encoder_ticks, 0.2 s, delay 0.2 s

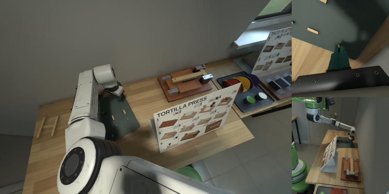R joints -66 66 92 63 -69 -78 42, 823 260 63, 0 0 -100, 68 73 0, 3. Torso joints 579. Base. Head -17 63. Camera 503 177 620, 43 -13 -89, -29 -96 0
1302,2802,3097,2770,1258,1163,2530,3,579,0,0,2048,1853,2765

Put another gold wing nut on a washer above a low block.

1306,2822,3112,2932,1259,1112,2372,0,579,0,0,2048,1854,2765
